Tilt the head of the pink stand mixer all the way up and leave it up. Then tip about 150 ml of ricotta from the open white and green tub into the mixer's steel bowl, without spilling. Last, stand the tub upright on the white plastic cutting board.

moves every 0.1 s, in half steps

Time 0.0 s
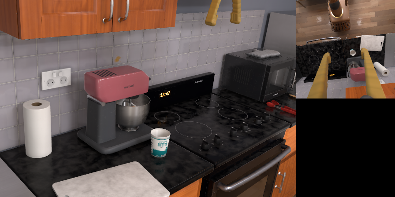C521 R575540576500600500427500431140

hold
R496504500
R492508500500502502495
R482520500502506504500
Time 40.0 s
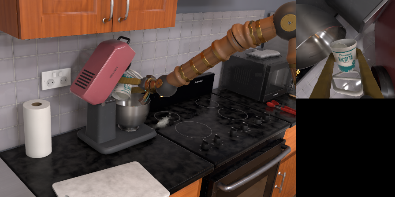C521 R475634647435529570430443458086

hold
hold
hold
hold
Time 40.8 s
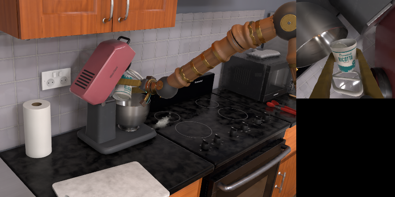C521 R475635646434526570429449452086

R502502492520490490500
R502502492522490488500
R506508494520492490500
R530540502512496494500
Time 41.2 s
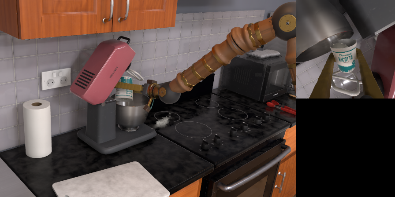C521 R476635645431521569429462441086

R540558508
R486478498
R436402489
R490478498
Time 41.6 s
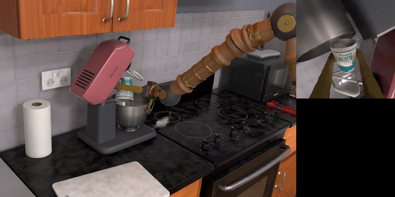C521 R474633644431520570429465439086

R558582509
R514520502
R442414489
R488476498
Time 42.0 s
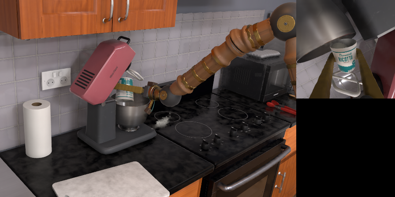C521 R474633644431520569429465439086

R558582509
R514520504
R442414489
R488476498
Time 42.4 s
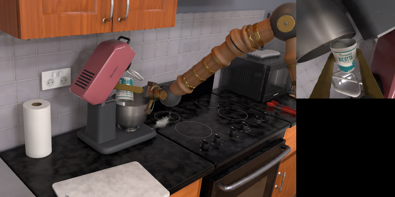C521 R474633644431520569429465439086

R558582509
R514520502
R442414489
R488476498
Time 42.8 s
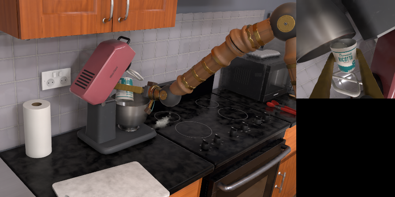C521 R473633644431520569429465439086

R558582509
R514520504
R444414489
R488478498
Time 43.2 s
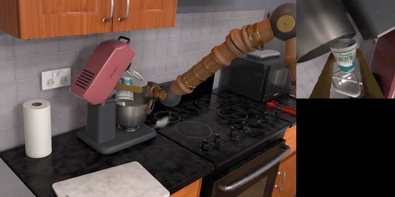C521 R474633644431520569429465439086

R558582509
R514520504
R444414489
R488476498
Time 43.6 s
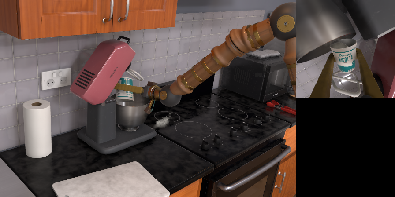C521 R474633644431520569429465439086

R558582509
R514520502
R442412489
R486476498
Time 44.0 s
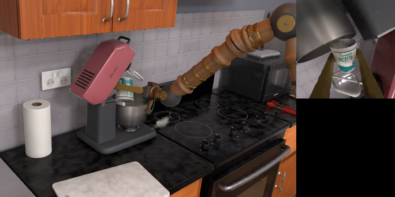C521 R474633644431520569429465439086

R558582509
R514520502
R442412489
R488476498
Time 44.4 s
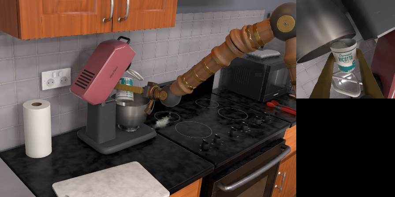C521 R474633644431520569429465439086

R558582509
R514520504
R442412489
R488476498
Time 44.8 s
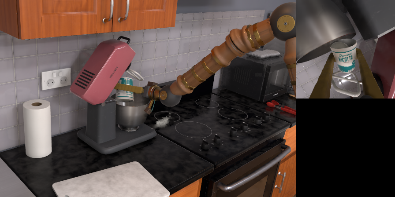C521 R474633644431520569429465439086

R558582509
R514520502
R442414489
R488476498
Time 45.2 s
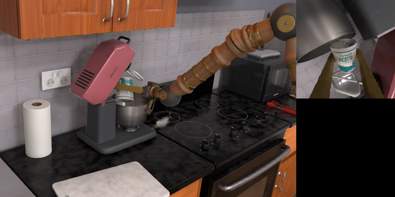C521 R474633644431520569429465439086

R558582509
R514522504
R442414489
R488476498
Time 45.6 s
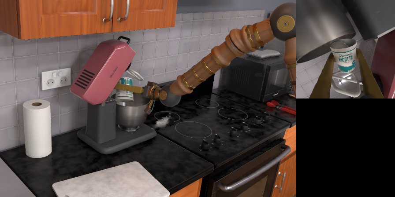C521 R476636645430519569430465438086

R558582509
R514522504
R444414489
R488474498
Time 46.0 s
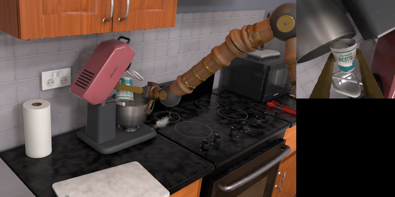C521 R474633644431520569429465439086

R558582509
R528542506
R462442492
R456430490
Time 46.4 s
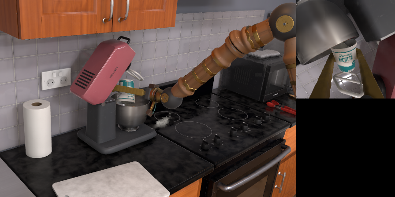C521 R476636645431519569429465439086

R482470494
R498492500
hold
hold
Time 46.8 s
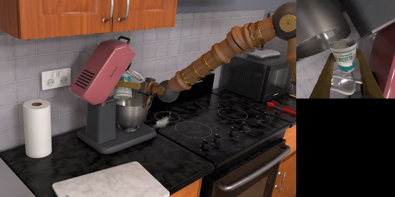C521 R474632644431520569429465439086

hold
hold
hold
hold
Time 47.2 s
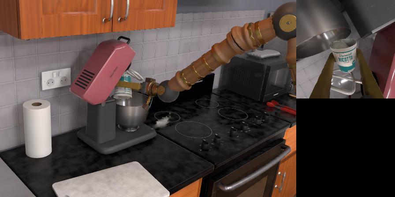C521 R474632644431520569429465439086

hold
hold
hold
hold
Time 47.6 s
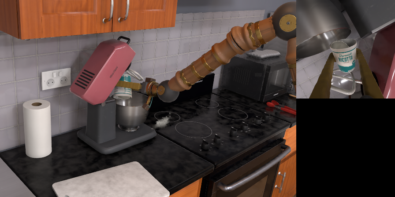C521 R474632644431520569429465439086

R536552506
R556582509
R496496500500498500500
R440408491
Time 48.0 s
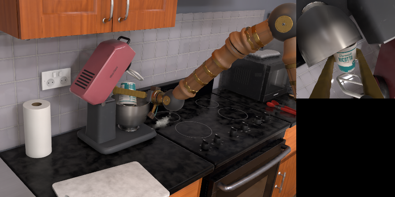C521 R480642645430520569430465439086

R490480498
R560584509
R514520502
R442414489
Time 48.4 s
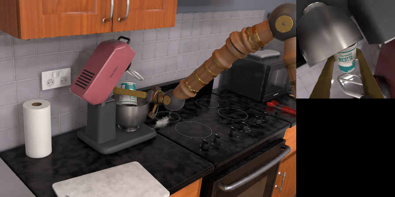C521 R478640645429519568431464438086

R488476498
R558580509
R512518502
R442414489
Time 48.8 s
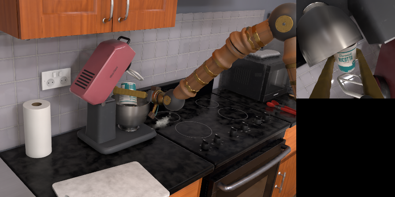C521 R480643645430520568430464438086

R488476498
R558580509
R512518502
R440414489
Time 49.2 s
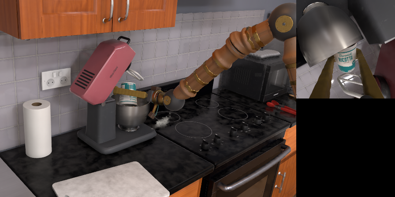C521 R478640645429519568430464438086

R486476496
R558580507
R514518502
R442412491
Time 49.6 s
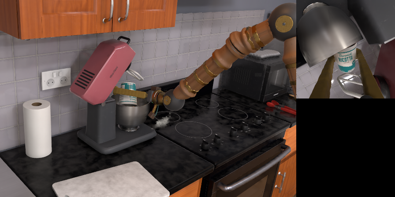C521 R480643645430520568430464438086

R486476498
R556582507
R514520502
R442412491
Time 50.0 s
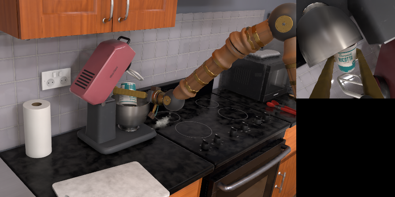C521 R478640645429519568430464438086

R486474498
R558582507
R514522502
R442414491
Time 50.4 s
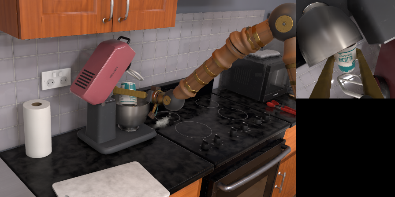C521 R480643645430520568430464438086

R488476498
R558582507
R514520502
R442414491
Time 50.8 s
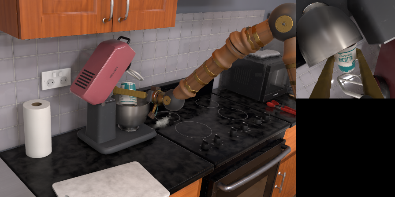C521 R480643645430520568430464438086

R488476498
R558582509
R514520504
R442414489
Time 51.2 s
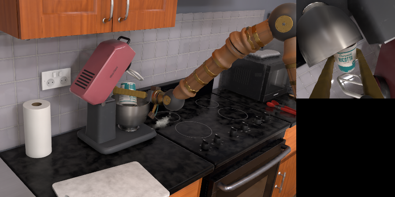C521 R478640645429519568430464438086

R488476496
R558582509
R514520504
R444414489
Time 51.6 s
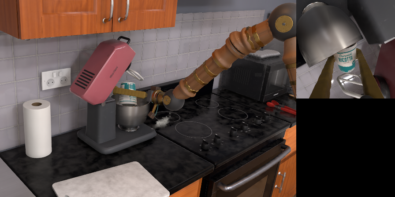C521 R480643645430520568430464438086

R488476498
R558582509
R514520504
R442414489
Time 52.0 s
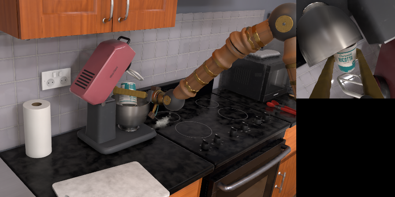C521 R478640645429519568431464438086

R488476496
R558582509
R512520504
R442414489
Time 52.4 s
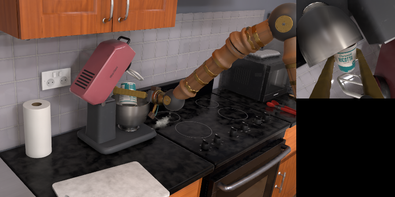C521 R480643645430520568430464438086

R488476496
R558580509
R512518504
R442414489
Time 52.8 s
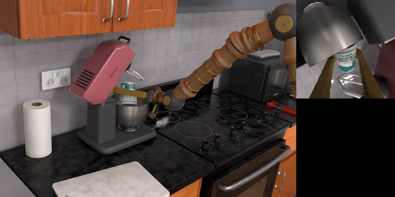C521 R480643645430520568430464438086

R488476496
R558580507
R512518502
R440412491
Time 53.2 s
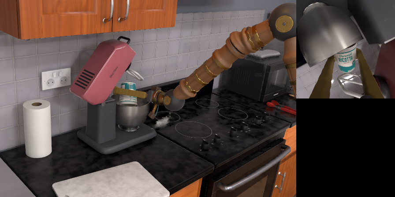C521 R480643645430520568430464438086

R484474498
R558582507
R528540504
R460440492
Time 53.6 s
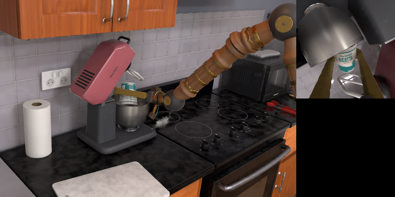C521 R479641645429519568430464438086

R454430490
R482470494
hold
hold
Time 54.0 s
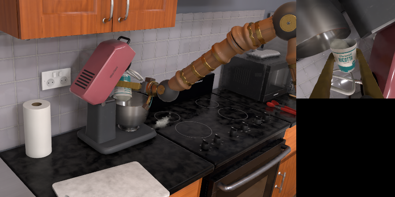C521 R473633644431521569429465439086

R502498500
hold
R500498500
hold
